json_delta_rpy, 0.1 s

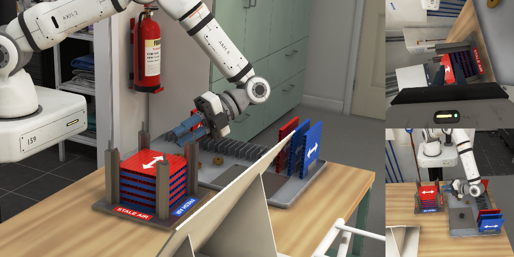R 523 88 127, -48 -78 -40, 16 37 -92, 23. Base. Camera 1181 -1059 643, -45 82 -35, 87 49 3

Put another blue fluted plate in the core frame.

{"arm": {"position": {"x": 15.5, "y": 19.3, "z": 4.3}, "rotation": {"roll": 2.6, "pitch": -5.6, "yaw": -3.5}}}
